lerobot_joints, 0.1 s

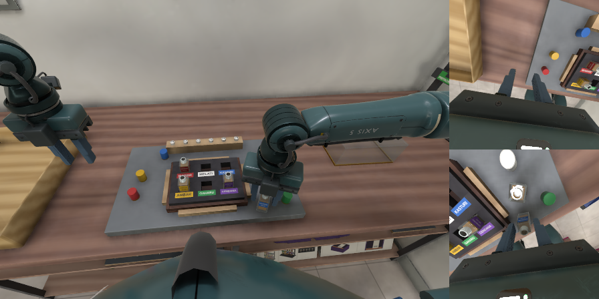R joints 90 42 -99 126 -96 83 -73, 342 -127 72, 0 0 -100, -38 -93 0, 38. L joints 96 61 -88 110 -86 95 -132, 429 278 162, 1 1 -100, -1 -100 -1, 36. Torso joints 348. Base. Camera 110 -8 478, 70 -7 -71, -10 -99 0
{"right_j1.pos": 89.6, "right_j2.pos": 41.9, "right_j3.pos": -98.7, "right_j4.pos": 126.2, "right_j5.pos": -95.7, "right_j6.pos": 82.9, "right_j7.pos": -73.3, "right_grip.pos": 34, "left_j1.pos": 95.5, "left_j2.pos": 60.8, "left_j3.pos": -88.2, "left_j4.pos": 109.7, "left_j5.pos": -85.7, "left_j6.pos": 95.3, "left_j7.pos": -131.5, "left_grip.pos": 32, "t1.pos": 348.2, "forward.pos": 0.0, "left.pos": 0.0, "turn_left.pos": 0.0}

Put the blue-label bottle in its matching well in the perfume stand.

{"right_j1.pos": 89.2, "right_j2.pos": 41.9, "right_j3.pos": -98.9, "right_j4.pos": 126.1, "right_j5.pos": -96.4, "right_j6.pos": 82.5, "right_j7.pos": -73.3, "right_grip.pos": 34, "left_j1.pos": 95.5, "left_j2.pos": 60.8, "left_j3.pos": -88.2, "left_j4.pos": 109.8, "left_j5.pos": -85.7, "left_j6.pos": 95.3, "left_j7.pos": -131.5, "left_grip.pos": 32, "t1.pos": 348.3, "forward.pos": 0.0, "left.pos": -0.1, "turn_left.pos": 0.0}
